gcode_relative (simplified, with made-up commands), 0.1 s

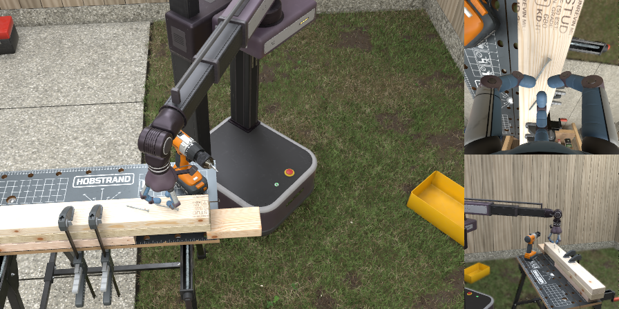R 325 -776 929, 0 0 -100, 39 -92 0, 22, tips 0 -19 133, 16 10 133, -17 10 133. Camera 1116 -1350 2145, -46 51 -73, 75 66 -1

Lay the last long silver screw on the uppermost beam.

G91 G1 X0.0 Y0.0 Z10.0 A0.0 B0.0 C0.0 S22.6
